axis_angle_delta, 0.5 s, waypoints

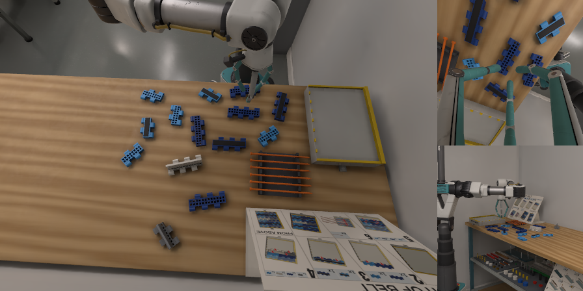R 360 -372 126, 0 0 -100, -72 69 0, 34, tips 0 -29 199, 18 10 200, -18 10 200. Base. Camera 610 -684 682, -27 20 -94, 60 80 0

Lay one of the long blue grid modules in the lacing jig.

position: 0.6 0.3 -11.1; rotation: -0.99 -0.17 -0.02 0.8; gripper: 3.4; thumb: 0.0 0.0 0.1; index: 0.0 0.0 0.0; middle: 0.0 0.0 0.0
base: 0.0 0.0 0.0
